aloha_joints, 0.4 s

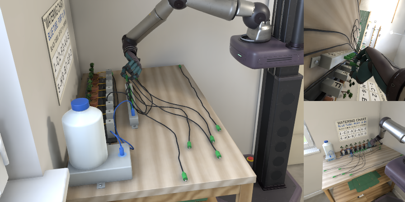R joints 6 74 -28 62 -95 -98 -29, 654 -1 945, 60 61 -52, -71 71 0, 2, tips 18 34 106, 18 57 108, 7 45 63, -10 43 55, -22 42 51. Torso joints 772. Base. Camera 682 1354 1493, -9 -89 -44, -99 13 -5
[0.101, 1.296, -0.488, 1.076, -1.660, -1.716, -0.507, 0.02, 0.018, 0.034, 0.106, 0.018, 0.057, 0.108, 0.007, 0.045, 0.063, -0.010, 0.043, 0.055, -0.022, 0.042, 0.051, 0.772, 0.000, 0.000, 0.000]

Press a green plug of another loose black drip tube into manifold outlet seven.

[0.162, 1.374, -0.411, 1.074, -1.589, -1.754, -0.702, 0.00, 0.019, 0.043, 0.102, 0.020, 0.048, 0.104, 0.007, 0.045, 0.063, -0.010, 0.043, 0.055, -0.021, 0.042, 0.050, 0.773, 0.000, 0.000, 0.000]
